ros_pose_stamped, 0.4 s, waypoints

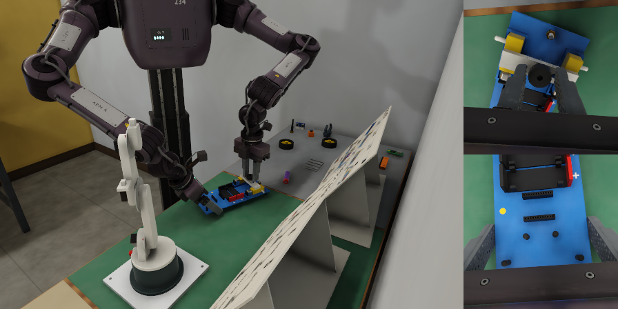R 432 19 22, -10 61 -79, 99 16 0, 99. L 408 168 69, 0 0 -100, 91 41 0, 31. Base. Camera 1122 -178 546, -83 32 -45, 36 93 0
right_pose: {position: {x: 0.4316, y: 0.0190, z: 0.0225}, orientation: {x: -0.614, y: -0.719, z: -0.210, w: 0.248}}
right_gripper: {position: 0.0994}
left_pose: {position: {x: 0.4077, y: 0.1677, z: 0.0693}, orientation: {x: -0.543, y: -0.840, z: -0.001, w: 0.000}}
left_gripper: {position: 0.0310}
base: {forward: 0.0000, left: 0.0000, turn_left: 0.000}

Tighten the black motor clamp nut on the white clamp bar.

right_pose: {position: {x: 0.4315, y: 0.0190, z: 0.0226}, orientation: {x: -0.615, y: -0.719, z: -0.211, w: 0.248}}
right_gripper: {position: 0.0850}
left_pose: {position: {x: 0.4080, y: 0.1672, z: 0.0696}, orientation: {x: -0.127, y: -0.992, z: 0.000, w: 0.001}}
